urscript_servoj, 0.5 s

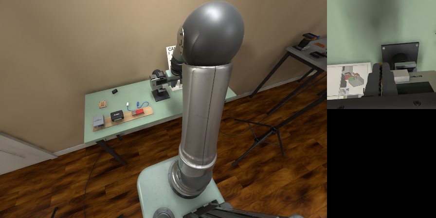R joints 6 16 -13 114 12 40 -26, 505 -128 151, 20 1 -98, 0 100 1, 2. Torso joints 463. Base. Camera 1 124 665, 56 -21 -81, -35 -94 0
servoj([0.1053, 0.2737, -0.2223, 1.9920, 0.2013, 0.6984, -0.4536])
rq_move(249)
set_torso([0.463])
set_base([0.000, 0.000, 0.0000])

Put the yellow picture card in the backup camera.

servoj([0.0712, 0.3020, -0.2559, 1.9542, 0.2173, 0.7099, -0.4578])
rq_move(255)
set_base([0.000, 0.000, 0.0001])
